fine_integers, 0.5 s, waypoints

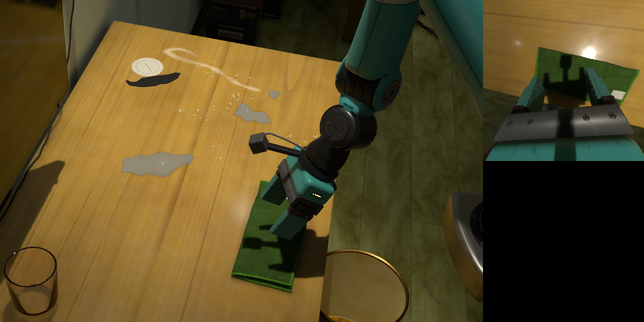R 525 -269 82, 46 11 -88, 8 -99 -8, 71. Camera 729 520 932, -12 -72 -68, -99 7 10
52487,-26919,8232,-29537,-869,-7204,7100

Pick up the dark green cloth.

52788,-29537,6758,-30742,1403,-7333,7100
